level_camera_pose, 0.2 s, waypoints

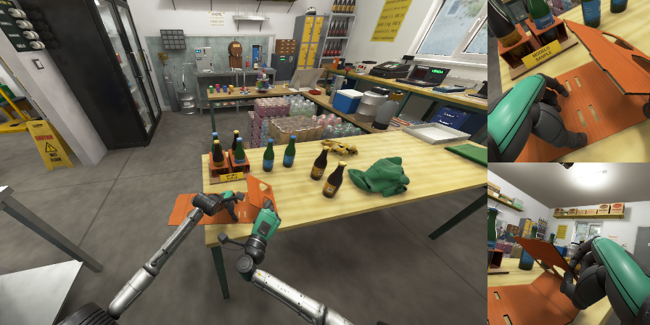R 81 518 391, 16 47 87, 49 -80 34, 0, tips 19 41 105, 19 57 106, 6 45 62, -10 43 56, -22 42 51. L -33 575 420, 35 94 2, 3 1 -100, 49, tips 17 -3 125, 15 -90 125, 6 -44 74, -10 -40 66, -22 -39 60. Base. Camera 593, 0 61 79, 100 0 0
R520630348516547587549420534000t500500500i500500500m500500500r500500500l500500500 L492644355535594502503501400049t500500500i500500500m500500500r500500500l500500500 B500500500

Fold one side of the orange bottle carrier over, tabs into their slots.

R518634348513549586532416543000t501515490i504484489 L492645355535594502503502400048t497498500
